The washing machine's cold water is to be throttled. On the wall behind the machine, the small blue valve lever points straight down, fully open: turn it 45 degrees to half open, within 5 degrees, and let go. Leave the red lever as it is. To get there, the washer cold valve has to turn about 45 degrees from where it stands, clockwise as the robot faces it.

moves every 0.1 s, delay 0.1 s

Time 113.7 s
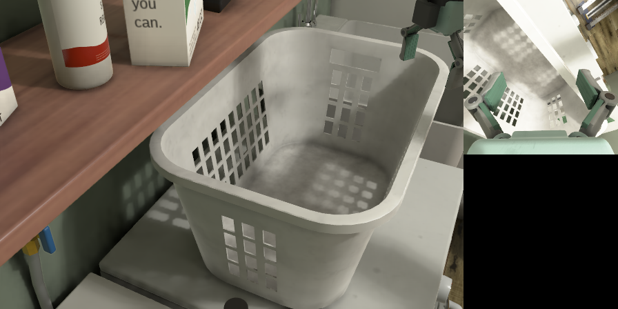C537 R580596441501600502544502410096e595550423

hold
R496499493500501501500
R489498481500504504500
R479497465500507507500
R472496453500509510500
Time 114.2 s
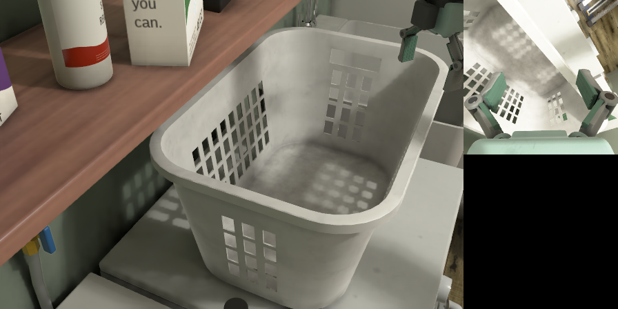C537 R578595437498600502541503409096e594549421

R467496445500510511500
R466496442500511512500
R466497442500511513500
R466498443500512513500
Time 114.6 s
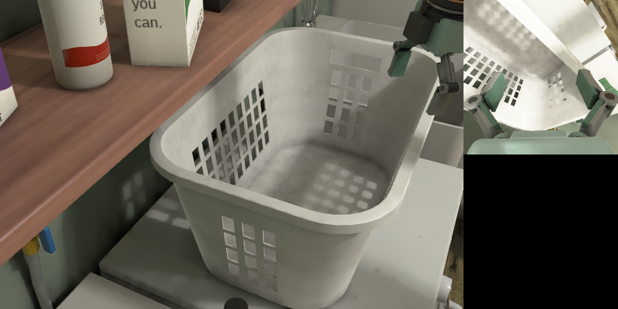C537 R567594418485599504529508404096e592549404

R466499443499512514500
R465500442499512514500
R465501442499512514500
R465501442500513514487
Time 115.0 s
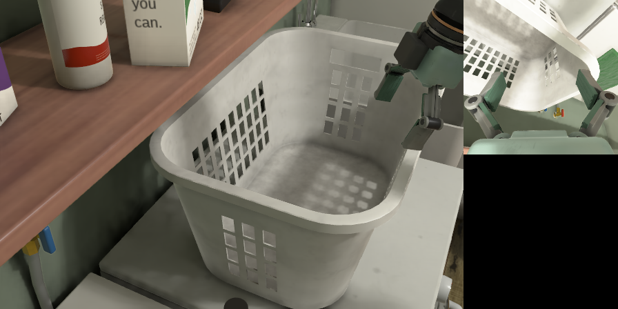C537 R555594398470595507512511401096e589551383

R465502443500514515500
R466504443500514516476
R466506443500514516500
R466507443500514516486
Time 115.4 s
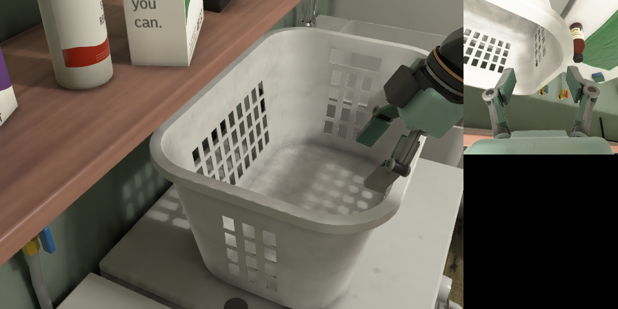C537 R542595377455588513493511401070e587555362

R466508444500515516500
R467509445499515517486
R468511446499515518500
R469513448500515518486
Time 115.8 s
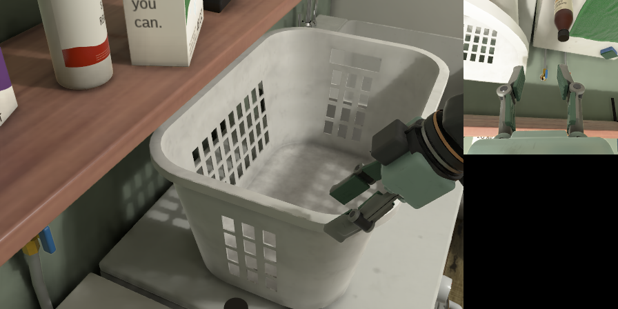C537 R530598357442578523473508404046e584563339

R473513454500514516500
R477512462500512513500
R485508475500508509500
R492505487500504505500
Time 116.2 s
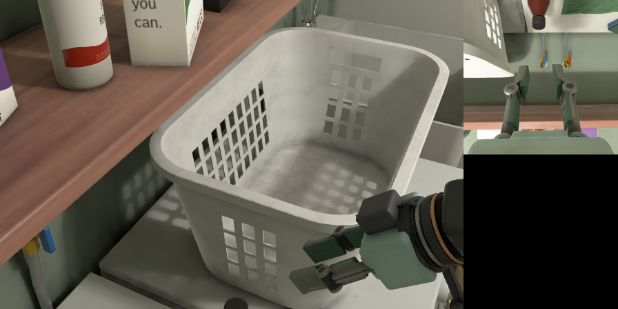C537 R521602342433566533457501410034e581574319

hold
hold
hold
B502500500
B511500500
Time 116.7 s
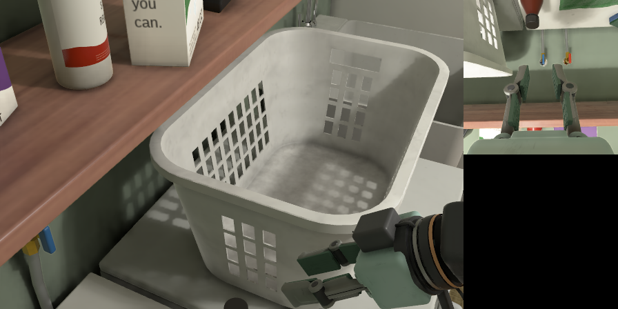C537 R520603340432564535455500411034e581576314

B525500500
B536500500
B536500500
B525500500
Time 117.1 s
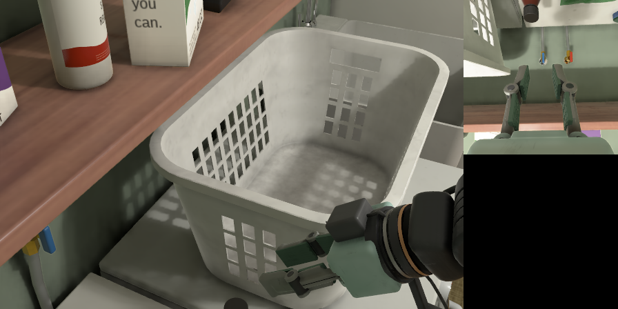C537 R512603344432564535455500411034e573576319

hold
hold
hold
hold
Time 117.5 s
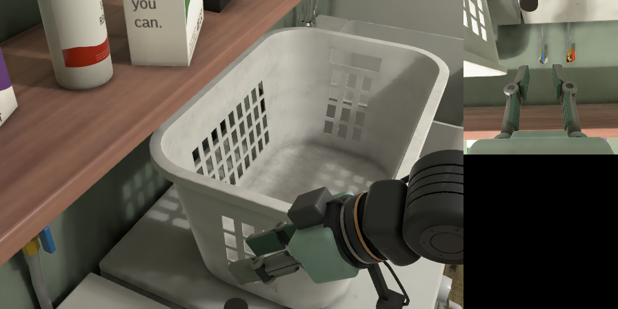C537 R506603347432564535455500411034e567576322

hold
hold
R488502506
R475504512500500501500
R460506519501500502500
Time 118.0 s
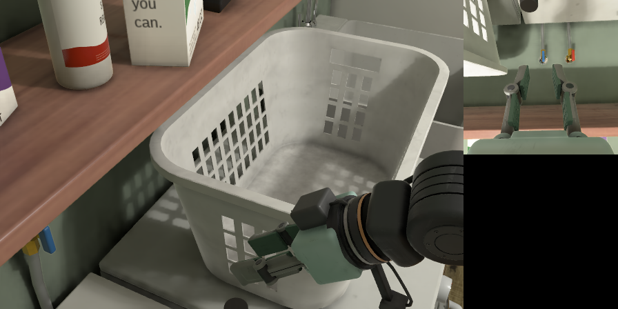C537 R506603347432564535455500411034e567576322

R451508523501500502500
R446508526502500502500
R444509527501500503500
R444511527501500503500
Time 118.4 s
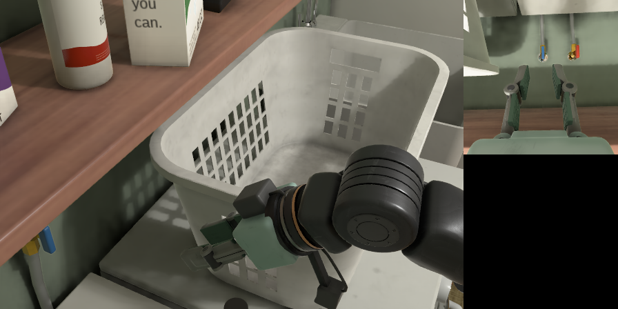C537 R490605355430562535455500411034e552579328

R444511527501500503500
R444513527502500503500
R445514526502500504500
R446518525502500504500
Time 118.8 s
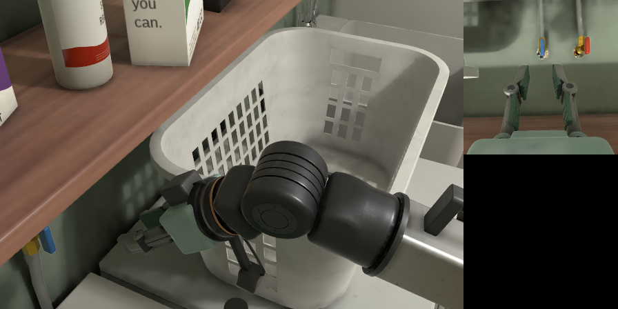C537 R469609364428559536455500411034e533583337

R447520525502500504500
R448525524502500504500
R451529523502500504500
R457533520
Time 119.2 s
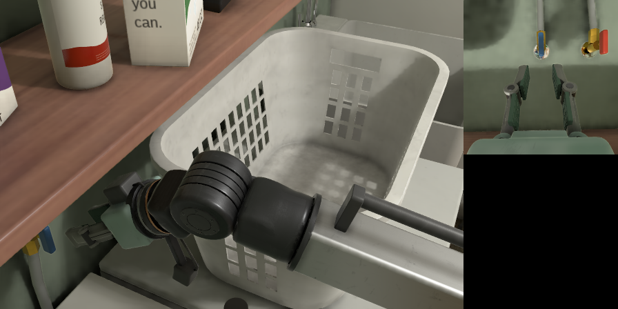C537 R450616373426555538455500411034e516591345

R464533517
R474531513
R481526509
R488520506
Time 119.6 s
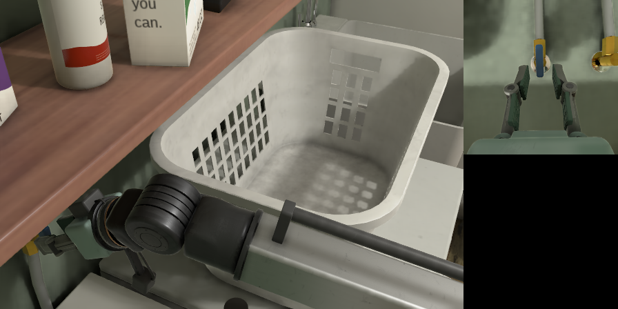C537 R436628379424553538455500411034e503602350

R493513504
R497507502
hold
hold
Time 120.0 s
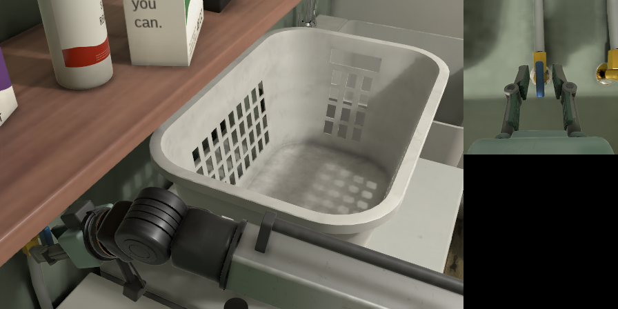C537 R433633381424553538455500411034e500607352

hold
R500500500500500500467
hold
hold
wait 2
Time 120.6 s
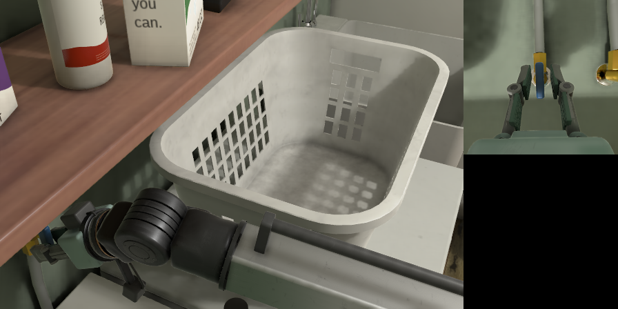C537 R433633381424553538455500411018e500607352

hold
R499500499496502502500
R498500498491506505500
R497500497485510508500
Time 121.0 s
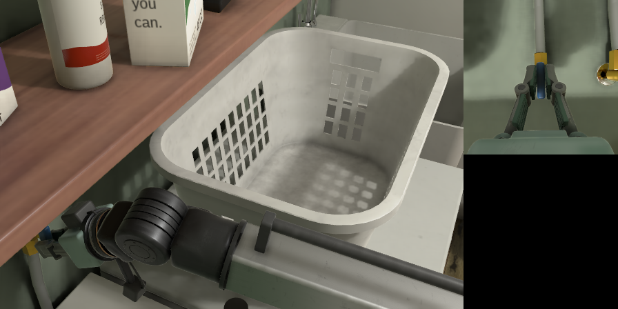C537 R433634381424553538454498411012e500607352

R497500497481513509500
R497500497479515509500
R497500497479516509500
R497499497479516509500
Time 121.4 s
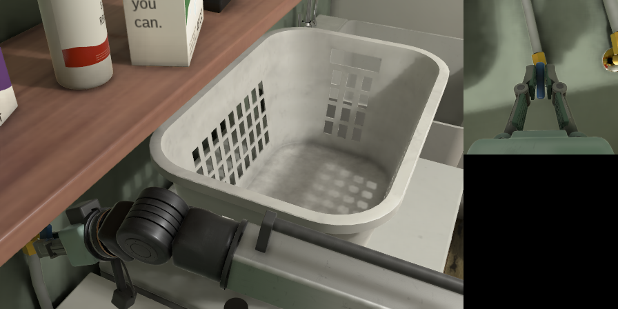C537 R433633381423553537445477420014e500607352

R497499497479516510500
R497499497479515510500
R497499497479515510500
R497499498480515510500
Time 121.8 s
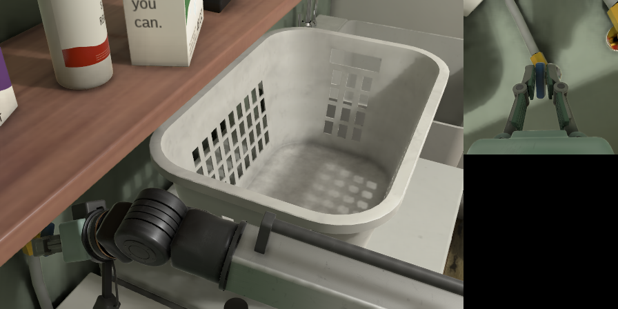C537 R433633380424553537438454437016e500607352

R497499498480516509500
R497499499483513508500
R498499499489509505500
R498500500494505503500
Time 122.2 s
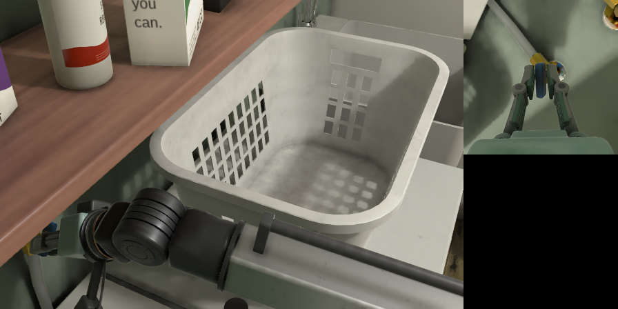C537 R432633380424553537435437457018e499607351

hold
hold
R498500500498503501515
hold
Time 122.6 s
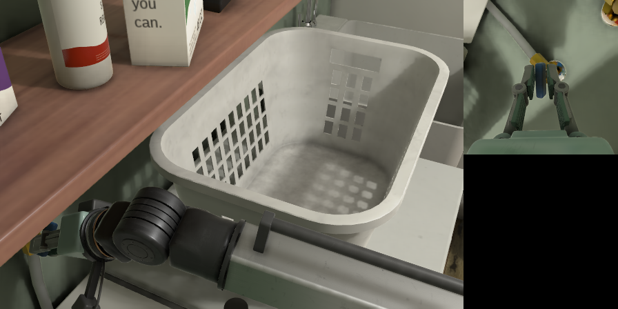C537 R432633380424553537435435459018e499607352

hold
hold
R502499500500501500521
R508493496500501500500
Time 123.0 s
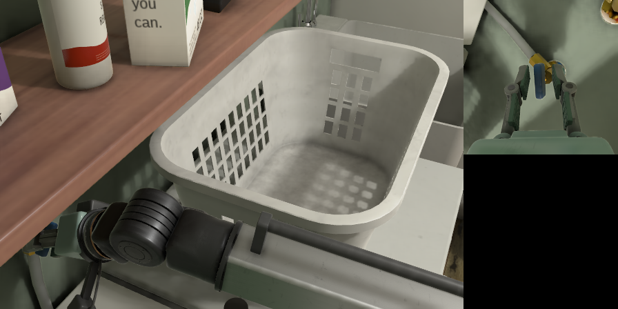C537 R432633380424553538435434462036e499606351

R517485492500501500531
R530473485
R539465481500500500532
R542462479
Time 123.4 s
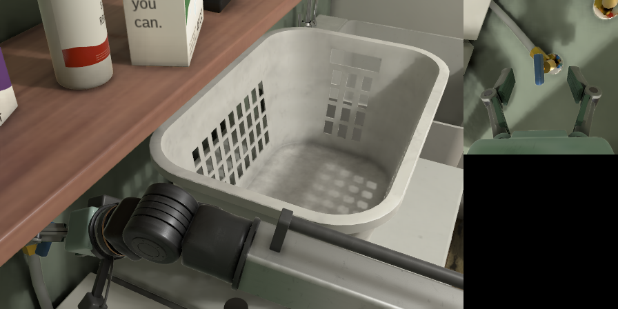C537 R439627376424553538435434462078e503603348

R538466481
R524478487
R511490494
hold
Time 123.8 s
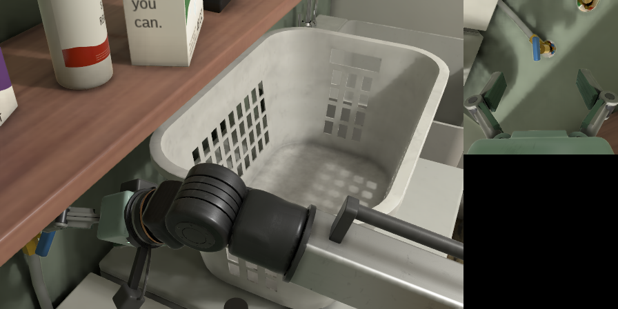C537 R451616370424553538435434462096e517592342

hold
R500500500
hold
hold
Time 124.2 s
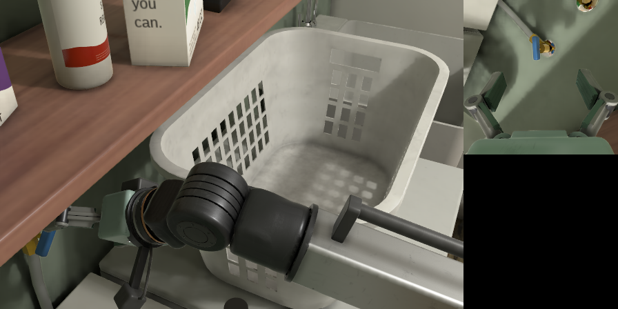C537 R451616370424553538435434462096e517592342

hold
hold
hold
hold
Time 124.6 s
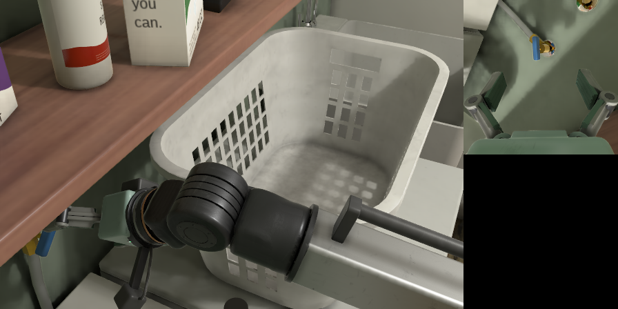C537 R451616370424553538435434462096e517592342

done
